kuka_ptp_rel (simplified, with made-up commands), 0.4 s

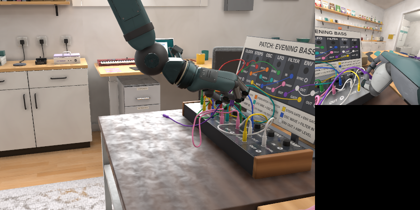R joints 37 46 110 -40 44, 603 -365 977, 67 2 -74, 31 -92 25, 0, tips 18 36 106, 19 56 107, 6 45 63. Torso joints 705. Camera -10 -821 1188, 61 75 -28, 78 -63 -1

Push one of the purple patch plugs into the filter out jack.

PTP_REL {A1 -2.75, A2 3.85, A3 -1.56, A4 -9.44, A5 15.52}
